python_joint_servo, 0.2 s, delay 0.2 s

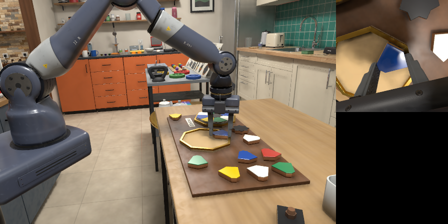R joints 55 57 66 0 57 -67, 378 -454 39, 0 0 -100, 21 -98 0, 48. Torso joints 492. Base. Camera -330 -664 348, 83 47 -30, 48 -88 -5
arm.servo_j([0.961, 0.992, 1.154, 0.004, 0.997, -1.174])
arm.gripper.move(0.048)
torso.move(0.492)
base.move(0.000, 0.000, 0.000)

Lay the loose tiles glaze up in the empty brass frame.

arm.servo_j([0.961, 1.002, 1.147, 0.003, 0.996, -1.174])
arm.gripper.move(0.063)
